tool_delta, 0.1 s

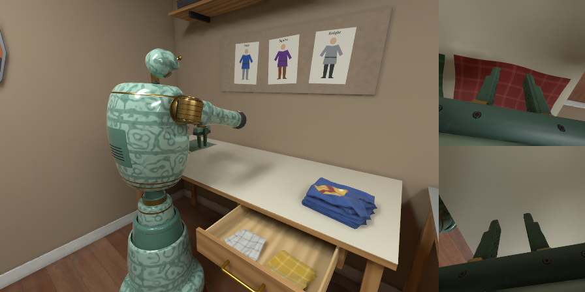R -112 379 1284, 0 100 0, 66 0 75, 37. L -296 423 1440, 0 100 0, -65 0 -76, 37. Base. Camera 1320, 0 29 96, 100 1 0

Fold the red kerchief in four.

R501500500500500500500 L499500500500500500500 B498529500
